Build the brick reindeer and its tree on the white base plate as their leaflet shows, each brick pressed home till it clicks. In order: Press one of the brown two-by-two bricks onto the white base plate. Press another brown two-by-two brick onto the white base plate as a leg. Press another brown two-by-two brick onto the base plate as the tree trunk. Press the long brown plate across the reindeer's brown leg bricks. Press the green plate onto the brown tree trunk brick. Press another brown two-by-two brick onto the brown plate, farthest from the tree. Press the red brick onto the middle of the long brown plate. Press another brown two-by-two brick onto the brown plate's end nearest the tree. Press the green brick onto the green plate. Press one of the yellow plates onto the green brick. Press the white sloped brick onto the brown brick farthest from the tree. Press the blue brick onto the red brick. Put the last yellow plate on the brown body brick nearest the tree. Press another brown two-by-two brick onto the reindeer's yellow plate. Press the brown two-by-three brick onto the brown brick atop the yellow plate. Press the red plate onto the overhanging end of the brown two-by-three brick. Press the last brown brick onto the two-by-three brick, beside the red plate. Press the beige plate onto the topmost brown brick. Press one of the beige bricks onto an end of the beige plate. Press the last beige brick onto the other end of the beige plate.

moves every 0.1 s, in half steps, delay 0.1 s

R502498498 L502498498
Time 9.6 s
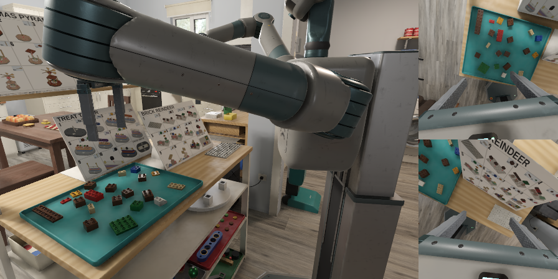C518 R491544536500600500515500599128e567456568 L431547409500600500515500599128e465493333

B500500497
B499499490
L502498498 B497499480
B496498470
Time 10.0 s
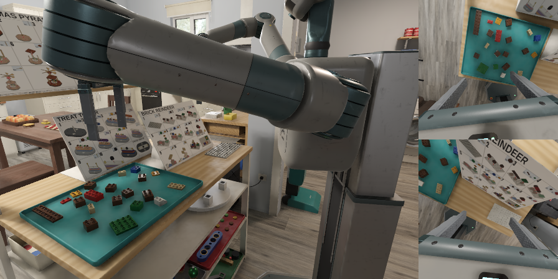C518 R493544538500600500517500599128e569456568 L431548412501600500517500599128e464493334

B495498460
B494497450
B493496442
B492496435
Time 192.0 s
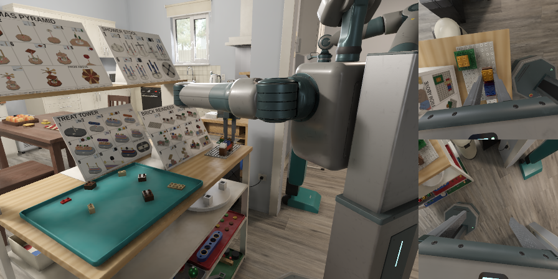C518 R646544566500600500590500543128e716458519 L528602561500600500589500454032e477530492

L498506498
L500506498
L500508498
L500508498e503498503
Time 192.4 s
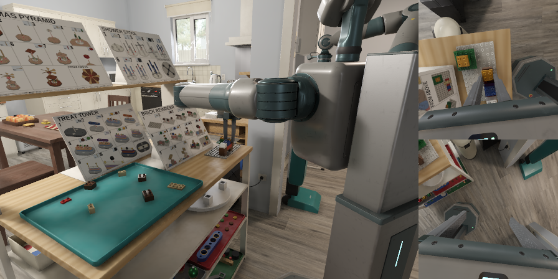C518 R646544566500600500590500543128e715458519 L528603562500600500589500454031e478531493

L498512498e503502503
L498516498
L498522498
L498526498
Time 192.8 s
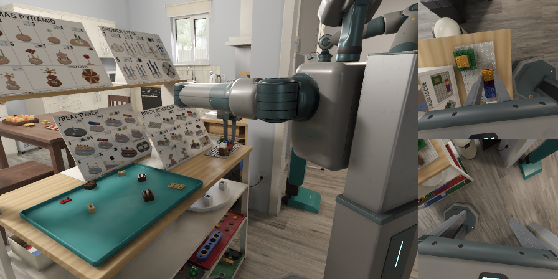C518 R646544565500600500590500543128e715458519 L528604562501600501589500454031e477530492

L498520498
L498518498
L498508498
L498500498
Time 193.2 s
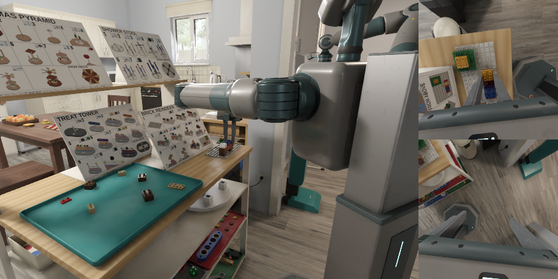C518 R647544565500600500590500543128e715458519 L528605562500600500589500454031e478531493

L498496498
L498494498
hold
hold
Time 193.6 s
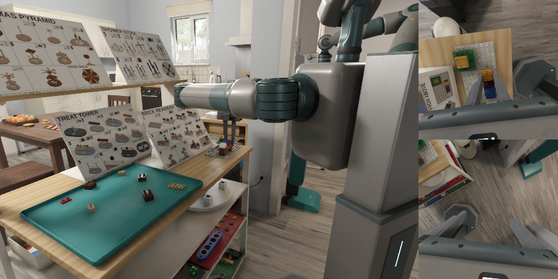C518 R646545566500600500590500543128e715458519 L528605562500600500589500454031e478531493

L499494496
hold
hold
hold
L500496498500500500513
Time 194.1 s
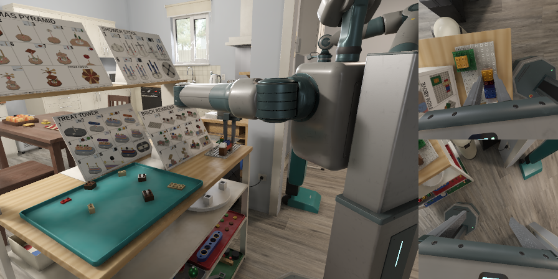C518 R646544566500600500590500543128e716458519 L528604562500600500589500454031e477531493

hold
hold
hold
L498496498
L498476498
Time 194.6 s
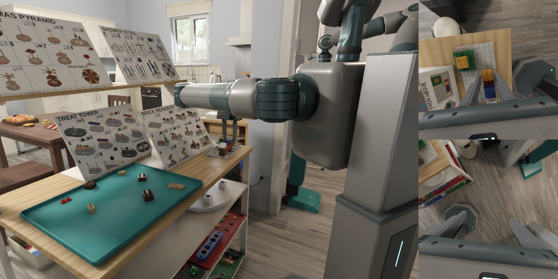C518 R646544566500600500590500543128e716458519 L528604562500600500589500454044e478531493

L495454493
L481438473502496500500
L460440448500492500500
L438460421500486500500e430478435
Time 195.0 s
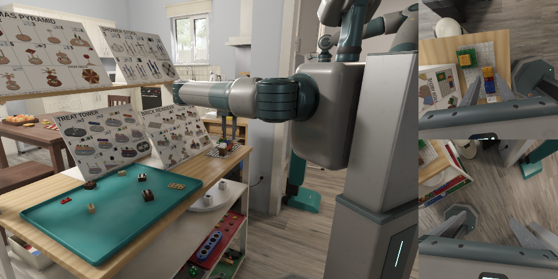C518 R647545566500600499590500543128e716458519 L525596559500600500590500456044e474527490

L420484400500482500500e418488416
L410502390500478500500e411498401
L407510383498478500500e411504390
L405512383498476500500
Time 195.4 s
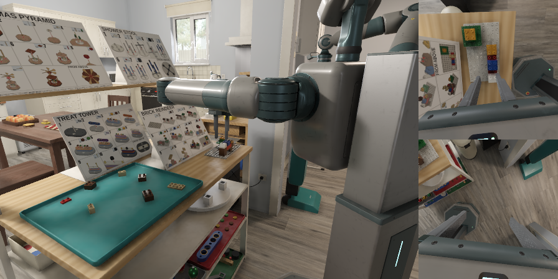C518 R646544565500600500590500543128e716458519 L512595543500600501594501466044e460525475

L405512383498476500500
L405514383498476500500
L403514384498476500500
L400512388498478500500
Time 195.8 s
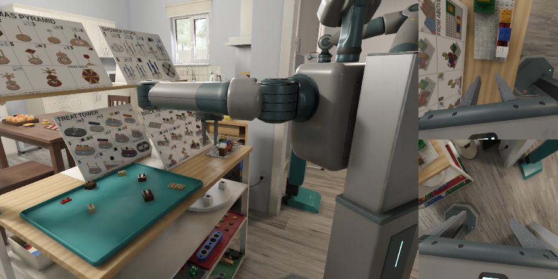C518 R646544566500600500590500543128e716458519 L499597527500600501597500477044e451526460

L397512391498476500500e453502369
L394512397498476500500e460500366
L389512400500476500500e468498366
L384512405500476500500
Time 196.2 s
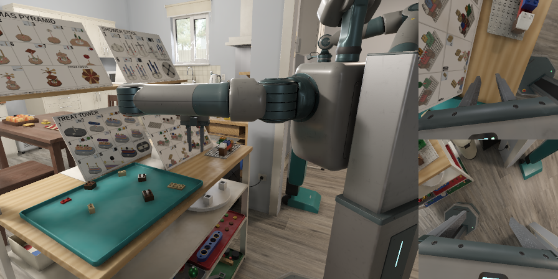C518 R646544565500600500590500543128e716458519 L482599510500600500599500490044e442527438

L383512407500478500500
L380512412498478500500
L380512414498476502500
L377512416500476502500
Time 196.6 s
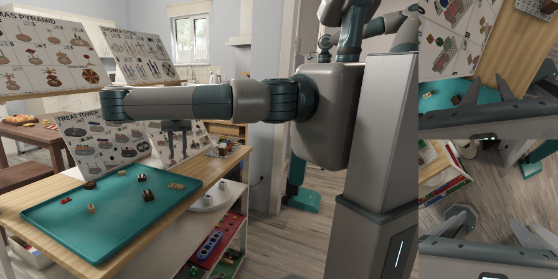C518 R646544565500600500590500543128e715458519 L463601495501600500600499503044e439528416

L377512416500476502500
L381512418500478502500
L388510424500480502500e508496428
L402508433500482502500e507492438
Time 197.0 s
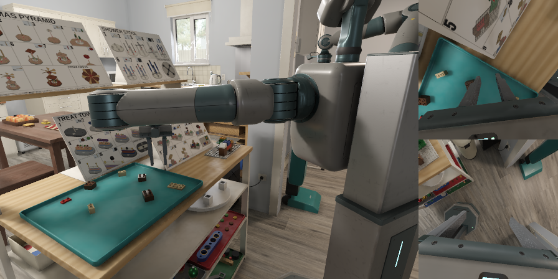C518 R646544565500600500590500543128e715458519 L444604482501600500599499515044e439528399

L418508445500484502500
L443516461
L466522476
L487520487500498500500
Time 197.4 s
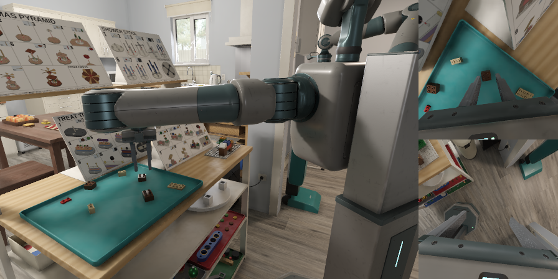C518 R646544565500600500590500543128e715458519 L431606474500600500597500523044e441527390

hold
hold
hold
hold
hold
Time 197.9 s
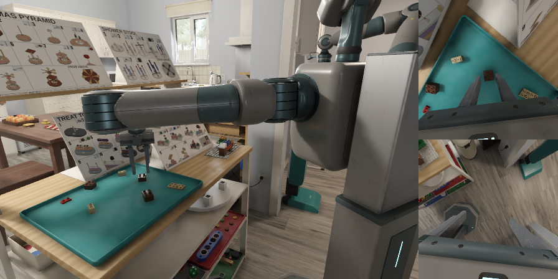C518 R646544565500600500590500543128e715458519 L430608473500600500597500524044e441528389

L502498500
L504498501
L506498501
hold
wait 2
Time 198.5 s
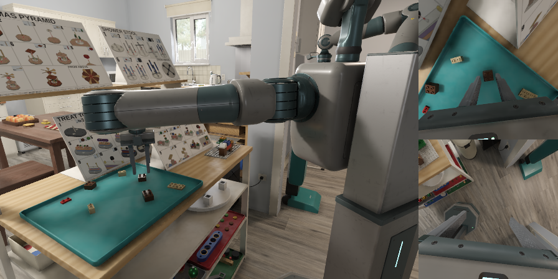C518 R646544565500600500590500543128e715458519 L430608473500600500597500524044e441528389

L500508500
L500518500
L500528498
L502532498
L502528498
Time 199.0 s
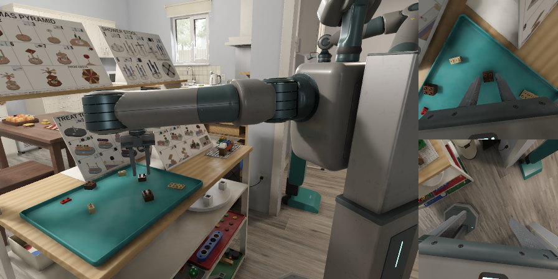C518 R646544565500600500590500543128e715458519 L430610473500600500597500524044e441529390

L502520498
L502512500
L502504500
hold
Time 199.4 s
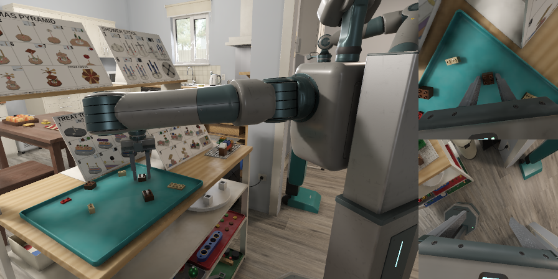C518 R646544565500600500590500543128e715458519 L430615473500600500597500524044e441530390

hold
L502498498500500502460
L502498498500500500460
L502498498500500500464
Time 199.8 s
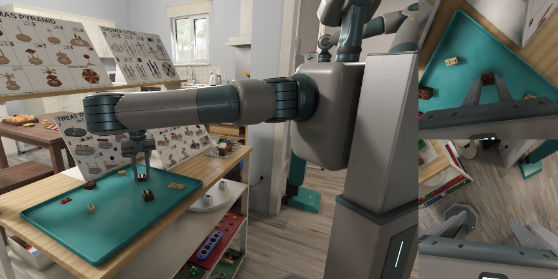C518 R646544565500600500590500543128e715458519 L430615473500600500597500524031e441530391

hold
L502494498
L502474500
L507452504
L536442524500506500500
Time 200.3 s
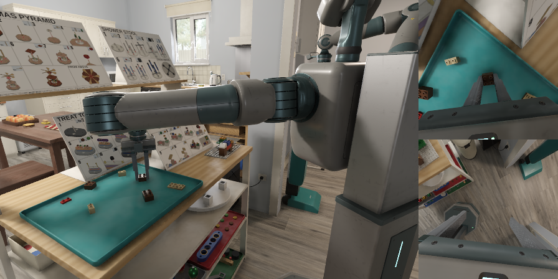C518 R646544565500600500590500543128e715458519 L430613473500600500597500524031e441529390

L570448546500512500500
L599458571500518500500
L613466582500520500500e489494586
L620472586500522500500e492492603
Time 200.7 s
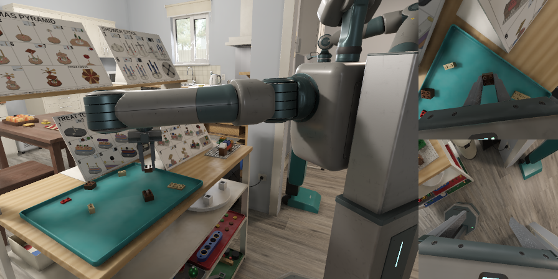C518 R646544565500600500590500543128e715458519 L438606479500600500598500519031e440529395

L622474586500524500500
L624474587500524500500
L622474586500524498500
L622472586500524498500
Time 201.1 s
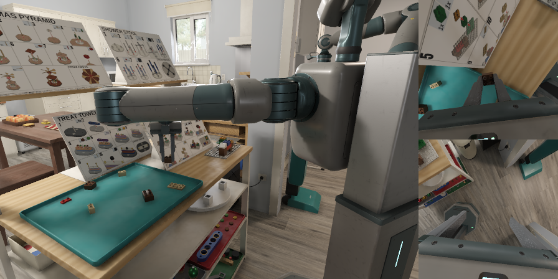C518 R646544565500600500590500543128e715458519 L460601495499600500600501505031e439527416

L622474588500524498500e518492633
L624474587500524500500e524490634
L624474589500524500500e531486638
L622476588500524500500
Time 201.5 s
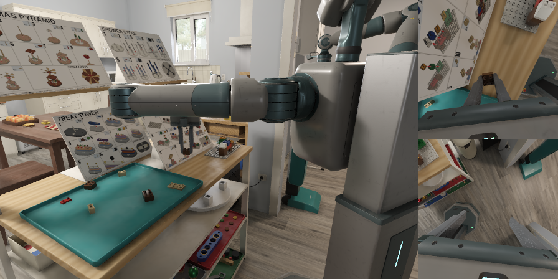C518 R646544565500600500590500543128e715458519 L479597510500600500600500492031e442526437

L619476590500524498500
L616478595502524498500
L613480599502522500500
L608484604502522500500
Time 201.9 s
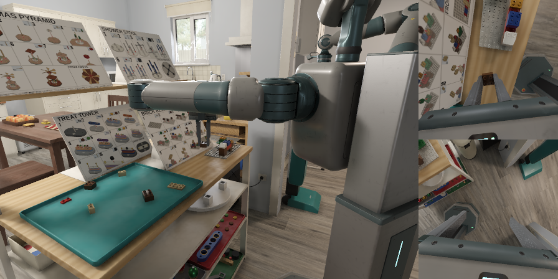C518 R646544566500600500590500543128e715458519 L498594525500600499598500479031e450525458

L605486609502524500500e582492631
L598492614502524498500e587494624
L593494619502524498500e595494619
L585496617502522500500
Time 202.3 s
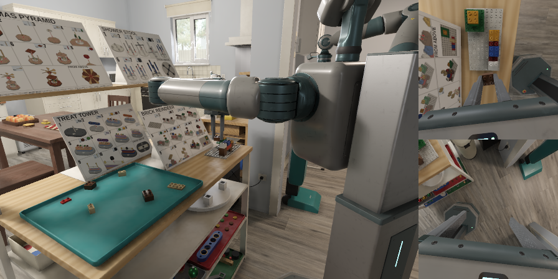C518 R646544566500600500590500543128e715458519 L513592540500600499595500468031e460524474

L578500611502522500500
L562512591502518500500
L546528570
L526540541504506501500
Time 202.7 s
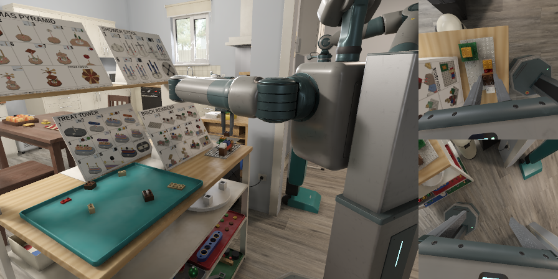C518 R646545566500600500590500543128e715458519 L526593558500600498590499456031e475524491

L510542519
L501530504
L498514500
hold
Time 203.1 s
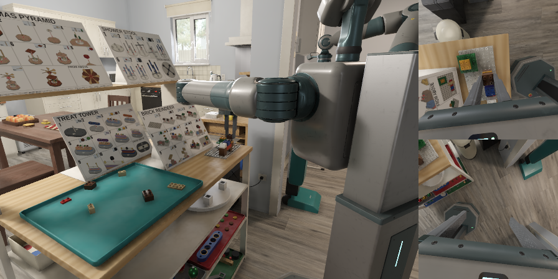C518 R646544566500600500590500543128e715458519 L529599564499600500589500454031e480528495

hold
hold
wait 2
L497498495
L495498495
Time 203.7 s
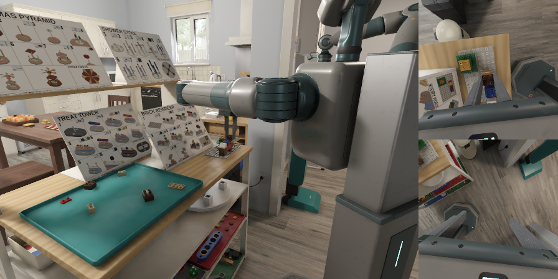C518 R646544566500600500590500543128e716458519 L529600564500600500589500454031e480528495

hold
hold
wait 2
L498502498
L499504496
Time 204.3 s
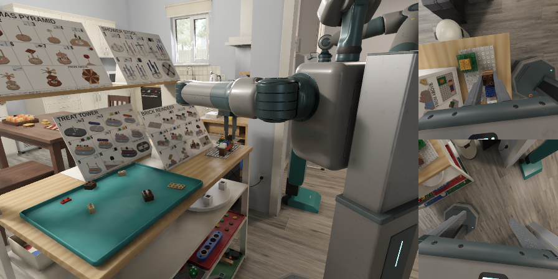C518 R646544566500600500590500543128e716458519 L529600564500600500589500454031e479528494

L499506496
L499506496
L498506498
L498508498
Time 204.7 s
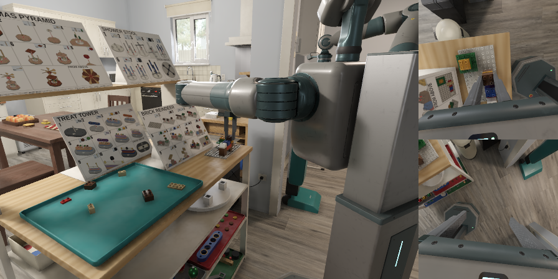C518 R646544566500600500590500543128e716458519 L529601564500600500589500454031e479529494

L498512498
L498518498
L498522498
L498526498
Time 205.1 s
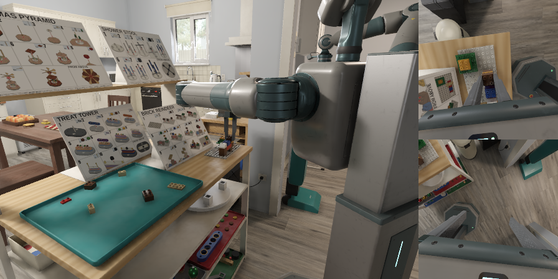C518 R647544565500600500590500543128e715458519 L529601564500600500589501454031e479530494

hold
hold
L498512498
L498504498
